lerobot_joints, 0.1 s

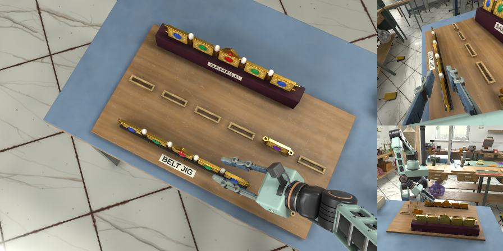R joints 26 50 17 109 71 43 32, 555 116 84, 27 75 -60, 94 -34 0, 35. Torso joints 436. Base. Camera 408 189 1039, 25 3 -97, 12 -99 0
{"j1.pos": 25.7, "j2.pos": 50.4, "j3.pos": 16.8, "j4.pos": 108.8, "j5.pos": 71.2, "j6.pos": 42.9, "j7.pos": 31.5, "grip.pos": 26, "t1.pos": 436.1, "forward.pos": 0.0, "left.pos": 0.0, "turn_left.pos": 0.0}

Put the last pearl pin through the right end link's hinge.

{"j1.pos": 25.7, "j2.pos": 49.7, "j3.pos": 16.8, "j4.pos": 109.1, "j5.pos": 71.1, "j6.pos": 43.1, "j7.pos": 32.0, "grip.pos": 30, "t1.pos": 436.1, "forward.pos": 0.0, "left.pos": 0.1, "turn_left.pos": 0.0}
